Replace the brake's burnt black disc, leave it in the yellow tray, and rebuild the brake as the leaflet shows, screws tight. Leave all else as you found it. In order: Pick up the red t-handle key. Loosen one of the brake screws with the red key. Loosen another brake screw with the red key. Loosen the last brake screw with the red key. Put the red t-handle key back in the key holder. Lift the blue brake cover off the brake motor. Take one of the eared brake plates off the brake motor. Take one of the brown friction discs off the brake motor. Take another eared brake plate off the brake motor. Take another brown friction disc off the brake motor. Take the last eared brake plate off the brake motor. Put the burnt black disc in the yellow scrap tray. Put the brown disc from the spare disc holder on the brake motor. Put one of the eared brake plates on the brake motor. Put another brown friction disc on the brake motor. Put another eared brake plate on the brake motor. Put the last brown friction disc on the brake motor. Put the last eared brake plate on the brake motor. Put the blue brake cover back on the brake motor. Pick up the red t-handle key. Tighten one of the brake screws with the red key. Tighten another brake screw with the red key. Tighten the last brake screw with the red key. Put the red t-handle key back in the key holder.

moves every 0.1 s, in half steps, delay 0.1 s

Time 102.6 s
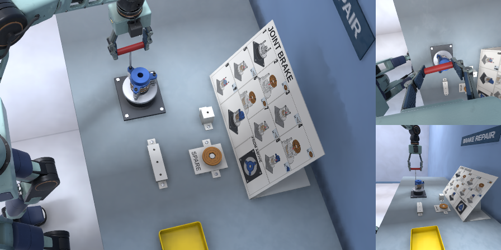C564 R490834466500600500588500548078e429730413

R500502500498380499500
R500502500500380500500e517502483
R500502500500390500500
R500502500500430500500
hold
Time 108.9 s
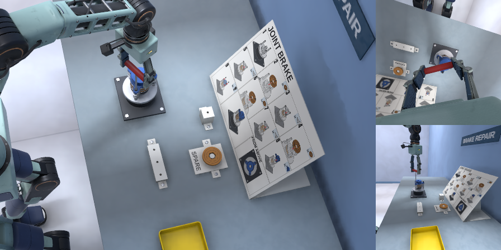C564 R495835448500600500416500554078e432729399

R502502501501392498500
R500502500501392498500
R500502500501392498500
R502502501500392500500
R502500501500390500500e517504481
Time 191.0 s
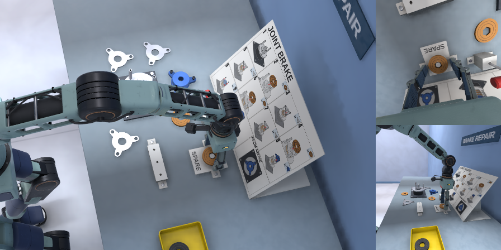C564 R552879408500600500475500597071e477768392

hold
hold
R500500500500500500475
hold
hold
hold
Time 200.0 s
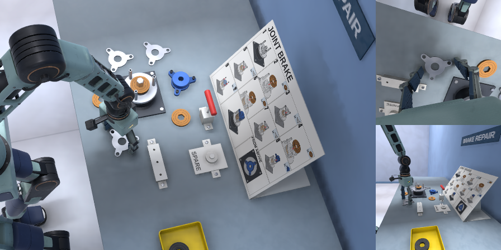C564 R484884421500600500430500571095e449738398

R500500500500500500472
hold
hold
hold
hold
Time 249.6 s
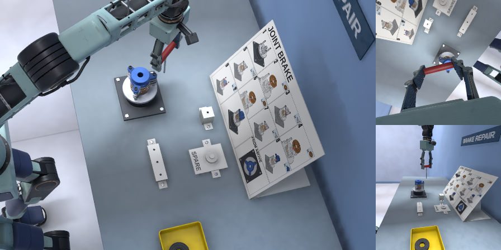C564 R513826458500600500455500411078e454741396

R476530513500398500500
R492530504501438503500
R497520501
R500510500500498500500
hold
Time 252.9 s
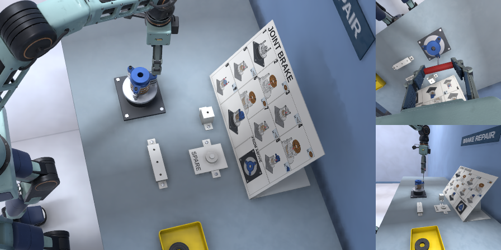C564 R508834461500600500520500598078e442736411

R499502502500616500500
R499502502500616500500
R499502502502618501500e492500512
R502502501502618501500
R501502503502616501500
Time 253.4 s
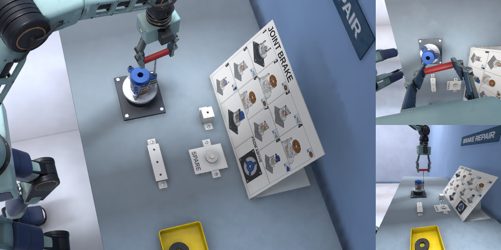C564 R508834461500600500596500527078e439736416

R501502503500616500500
R499502502501608498500
R500502500501568498500
hold
R502502501500504500500
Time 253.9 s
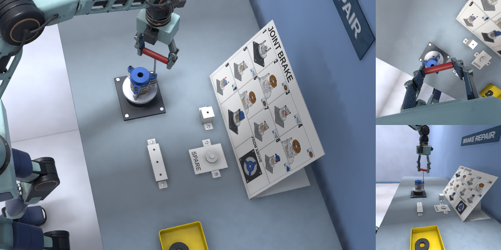C564 R508834461500600500589500455078e437736419

hold
hold
R500494500
R500488500500490500500
R500488500500450500500
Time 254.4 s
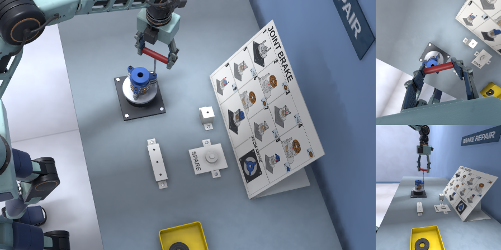C564 R508833461500600500589500455078e436736419

R500494500500408500500
R500498500500390500500
R500500500500386500500
R500500500500384500500
R500500500500384500500
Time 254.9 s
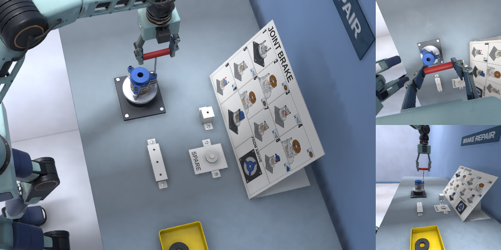C564 R508832461500600500586500552078e439736415

R500500500500384500500
R500500500500384500500
R500500500501384498500
R498500499501386498500
R499498497498384499500e516504478
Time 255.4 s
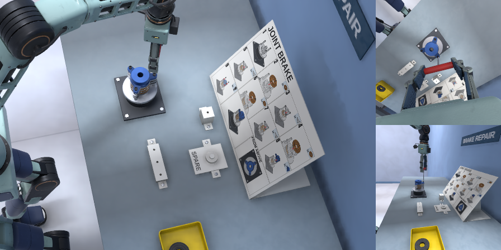C564 R508832461500600501503499600078e441736411

R501498498498384499500
R502500501500384500500
R500502500500384500500
R500500500500384500500
R500500500501384498500
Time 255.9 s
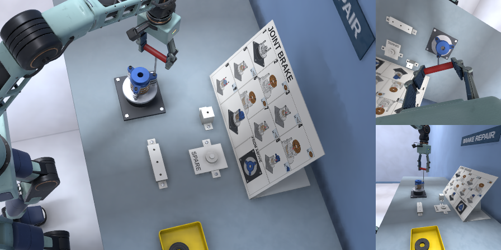C564 R508832461499600500408499538078e446737405

R501500498501384498500
R499500497498386499500
R500500500498384499500
R500500500500386500500
R501500498501384498500
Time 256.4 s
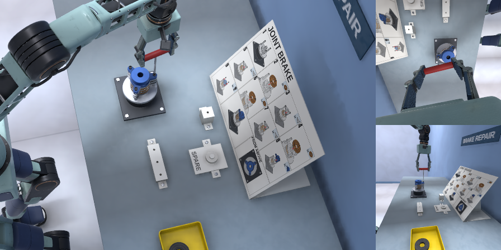C564 R508832461500600500418500443078e449738401

R501500498501386498500e522512474
R500500500500384500500
R502500501500394500500
R502500501500432500500
R500500500500478500500
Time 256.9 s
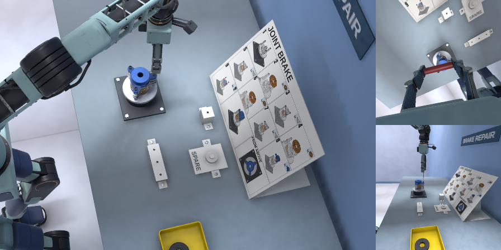C564 R508832461500600500507500400078e455742394

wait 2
R500500500500500500500
R500502500
R500508500
R498512499
R500510500
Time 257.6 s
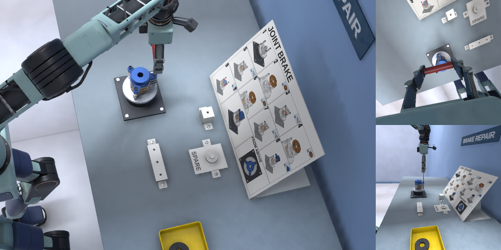C564 R508833461500600500511500401078e456743394

hold
R500500500500498500500
R500500500
hold
R500500500500508500500
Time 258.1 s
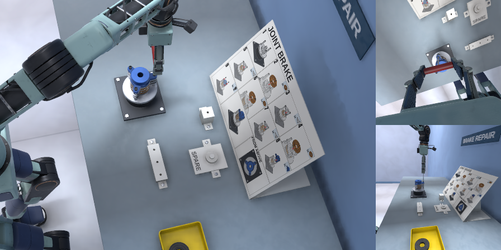C564 R508834461500600500511500401078e456743394

R500500500500548500500
R500500500500590500500
R500500500500608500500
R500500500500614500500
R499500502500612500500
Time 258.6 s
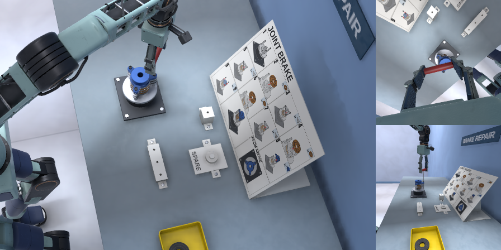C564 R508834460500600500456500410078e453740397

R499500502500612500500
R501500503500612500500
R501500503500612500500
R501500503500612500500
R502500501501612498500
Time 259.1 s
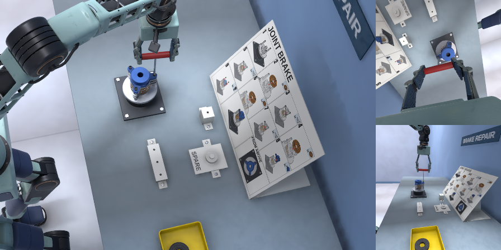C564 R508834461500600500400500505078e447738404

R502500501501614498500
R502500501501612498500
R502500501500610500500
R500500500500612500500e490496511
R500500500501614498500
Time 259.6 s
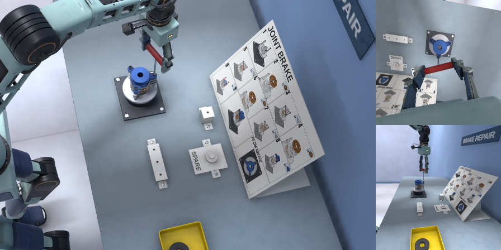C564 R508834461499600500457500590078e444736409

R500500500501612498500
R500500500502612501500
R502500501502614501500
R500500500500610500500
R500500500500612500500
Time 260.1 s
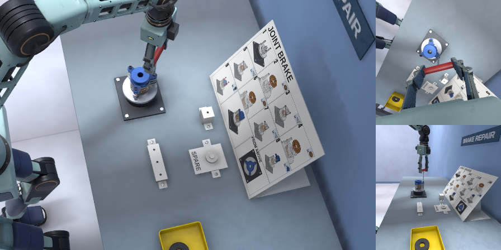C564 R508834461500600500550500587078e441736413

R500500500501614498500
R500500500501612498500
R502500501502614501500
R502500501502612501500
R500500500501612498500
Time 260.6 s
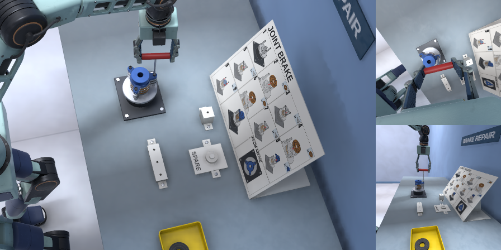C564 R508834461500600500600500498078e438736418

R500500500501604498500
R502500501501564498500
R502500501500522500500
hold
hold
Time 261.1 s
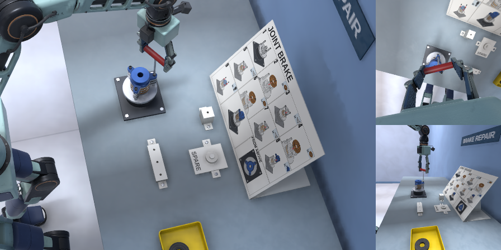C564 R508834461500600500574500433078e435736421

R500492500
R500486500501492498500
R500486500501452498500
R500496500498408499500
R502500501498388499500
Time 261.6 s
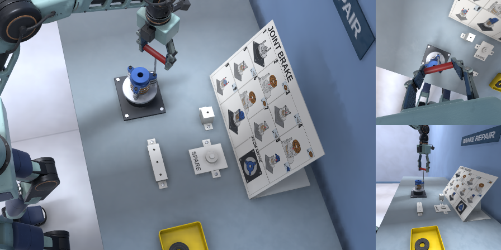C564 R508832461501600501583500445078e435735420

R500500500499384502500
R498500499500384500500
R500500500500384500500
R500500500498384499500e516502478
R500500500498386499500
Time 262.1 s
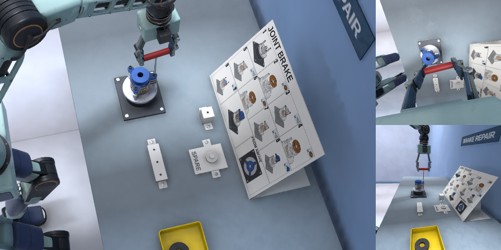C564 R508832461500600500588500548078e438735415

R500500500500386500500
R498500499500384500500
R498500499500384500500
R500500500500384500500
R500500500498386499500
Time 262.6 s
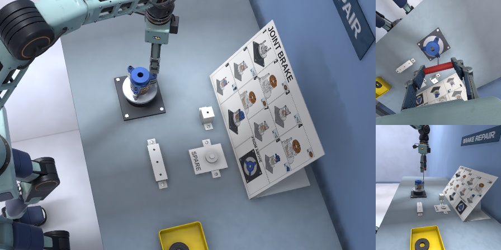C564 R508832461500600500486500599078e443736409

R500500500498384499500
R500500500500384500500
R501500498500384500500
R501500498500384500500
R500498500501384498500
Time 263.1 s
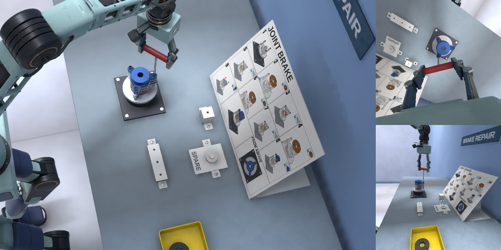C564 R508832461500600500409500542078e446737406

R500498500501384498500
R498500499500384500500
R500502500500384500500
R501500498500384500500e522512474
R501498498501386498500
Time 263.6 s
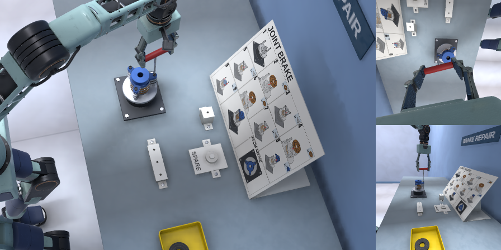C564 R508832461500600500429500430078e451739399

R503500499501392498500
R500504500500432500500
R500506500500478500500
R500508500
R500510500
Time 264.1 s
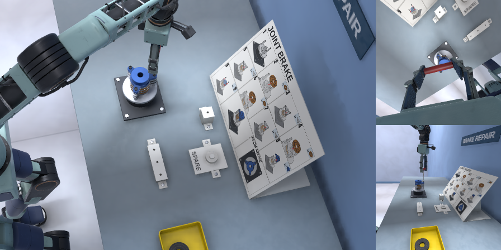C564 R508833461500600500484500401078e454741396

R500508500
hold
hold
R500502500500548500500
R500502500500598500500
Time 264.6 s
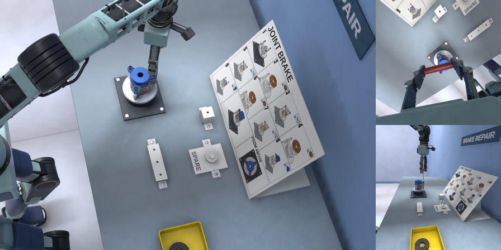C564 R508834460500600500484500401078e454741396

R499502502500616500500
R499502502500616500500
R501502503499618502500
R501502503499616502500
R501502503500616500500
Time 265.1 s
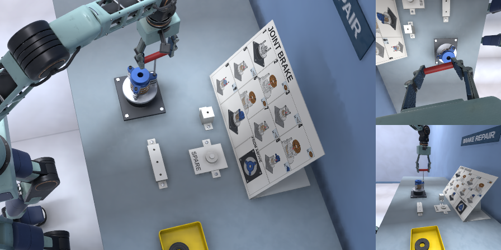C564 R508834461500600500407500463078e449738402

R499502502501616498500
R500502500500614500500
R502502501500616500500
R502502501500618500500
R502502501500616500500
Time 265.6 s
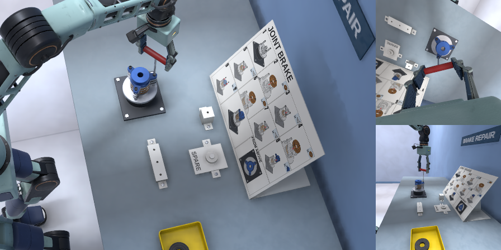C564 R508834461499600500425500566078e445737408

R502502501500616500500e490498511
R502502501500616500500
R500502500501614498500
R500502500501616498500
R500502500500616500500
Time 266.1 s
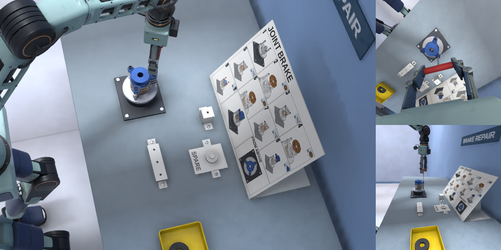C564 R508834461500600500527500596078e441736412

R502502501502618501500
R502502501500614500500
R501502503500616500500
R500502500500616500500
R500502500501618498500
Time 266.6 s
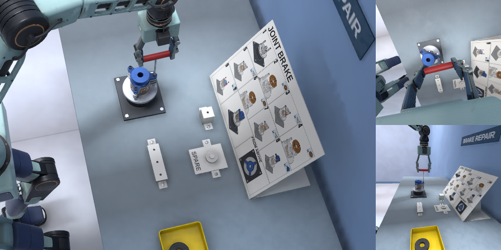C564 R508834461499600500600501509078e438736418

R500502500501618498500
R502502501500608500500
R502502501500566500500
R500502500501524498500
R500502500
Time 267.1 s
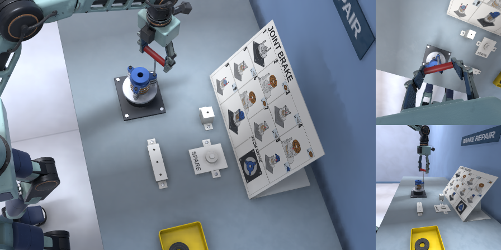C564 R508835461499600500573500431078e435737422

hold
R502500501
R502494501
R502488501500492500500
R502486501500450500500
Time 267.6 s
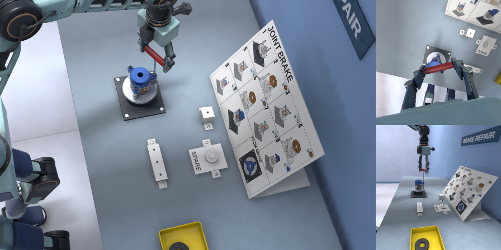C564 R508834461500600500572500430078e435736421

R498494499500408500500
R498500499500388500500
R500500500500384500500
R502500501500386500500
R500500500500384500500
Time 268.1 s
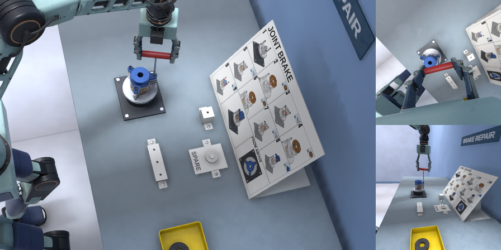C564 R508833461500600500599500515078e438736417

R500500500501386498500
R500498500501386498500
R500498500498384499500
R500500500498384499500
R499502502500386500500e516502478
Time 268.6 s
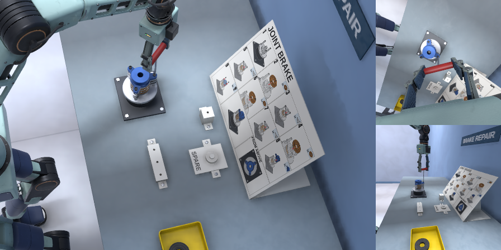C564 R508832461500600500542500591078e440736413

R498500499500384500500
R501498498500384500500
R500500500500384500500
R500500500498384499500
R498500499498384499500
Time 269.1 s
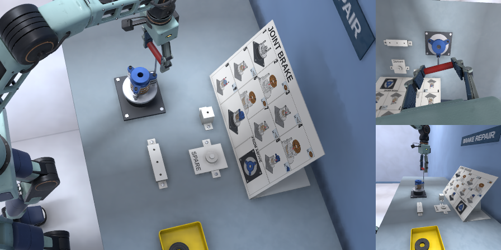C564 R508833461500600500430500572078e444737407

R498500499501384498500
R501500498501384498500
R500500500500386500500
R500500500500384500500
R501500498500384500500
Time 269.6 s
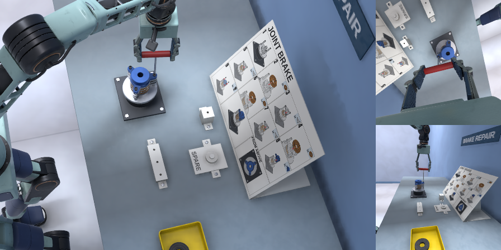C564 R508833461500600500405500470078e448738402

R501500498500382500500
R500498500501384498500e522512474
R500500500501392498500
R500502500500434500500
R500506500500478500500
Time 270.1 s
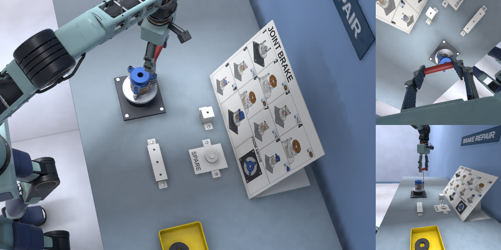C564 R508832460500600500477500403078e453741396

R500510500
R500512500500500500500
hold
R500502500
hold
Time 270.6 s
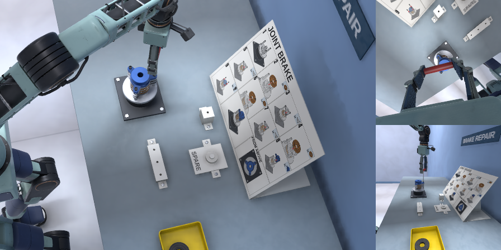C564 R508835461499600500481500402078e454741396

hold
R500502500500548500500
R500502500500598500500
R499502502500614500500
R499502502499614502500
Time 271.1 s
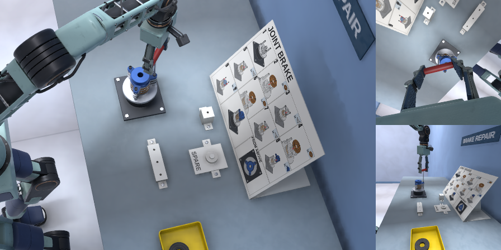C564 R508835460500600500438500421078e450739400

R501502503499614502500
R501502503500616500500
R499502502500616500500
R500502500500616500500
R502502501500614500500
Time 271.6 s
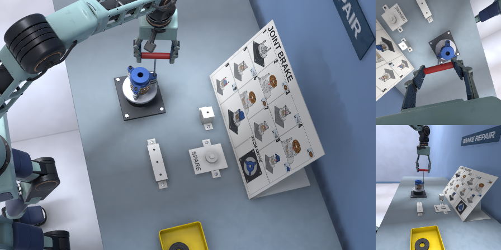C564 R508835461500600500400500509078e447738405

R502502501500618500500
R502502501500614500500
R500502500500616500500
R500502500500614500500
R502502501500616500500
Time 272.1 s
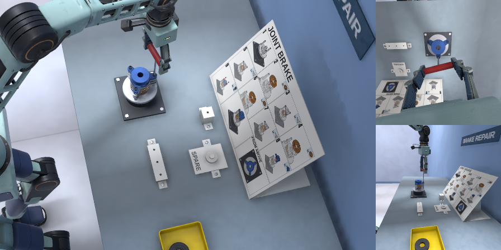C564 R508835461499600500462500593078e443736410

R502502501500614500500
R502502501500616500500
R500502500500614500500
R500502500500616500500
R500502500500614500500e490498511
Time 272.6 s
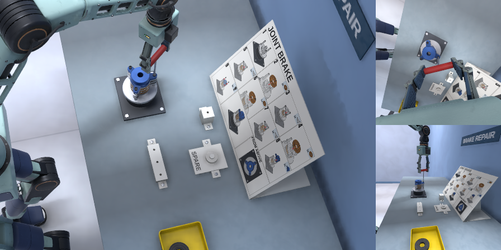C564 R508835461499600500573500568078e439736416

R500502500500618500500
R500502500500616500500
R499502502500614500500
R500502500500616500500
R500502500500606500500
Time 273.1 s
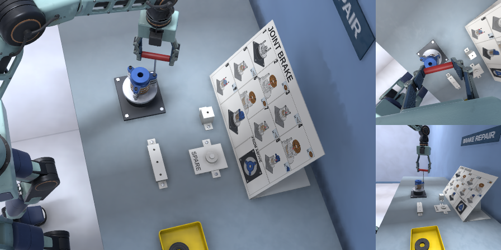C564 R508835461500600500594500465078e436736420

R500502500500566500500
R500502500500522500500
hold
hold
R502494501
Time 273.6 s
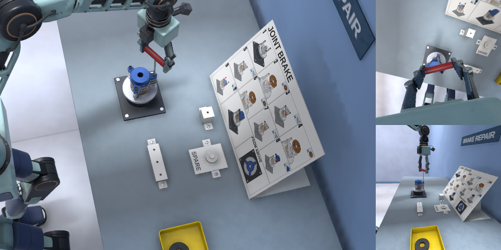C564 R508835461500600500572500430078e435736422

R502488501500492500500
R500488500500450500500
R500494500501406498500
R500498500499388497500
R500500500498388499500
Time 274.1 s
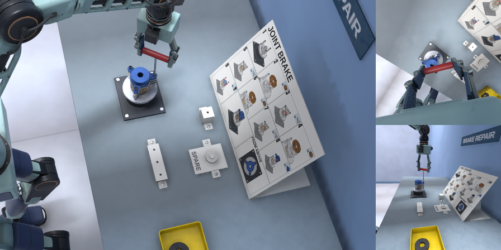C564 R508833461500600500598500482078e436736419

R500500500500386500500
R502500501500384500500
R502498501500382500500
R499500502500386500500
R500500500500386500500
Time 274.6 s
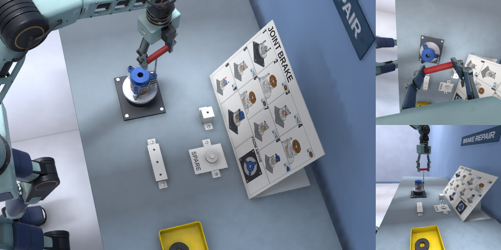C564 R508833461500600500569500573078e439736415

R500500500498386499500
R500500500498384499500
R500500500500386500500
R499498497500386500500
R498498499500384500500
